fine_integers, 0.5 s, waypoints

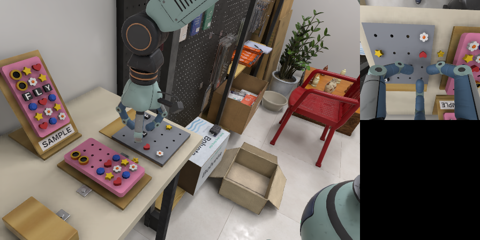R 452 252 46, -1 1 -100, 19 98 1, 29, tips 0 -23 133, 20 11 133, -20 11 133. Base. Camera 71 549 464, 52 -60 -60, -67 -73 15
45239,25173,4629,-3050,-31162,-95,2926,0,-2279,13280,1960,1128,13277,-1960,1100,13275,0,0,0

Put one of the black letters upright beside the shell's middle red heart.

46857,22803,2515,-3478,-31112,-59,2925,0,-2299,13311,1978,1127,13271,-1977,1099,13268,-9,-8,1
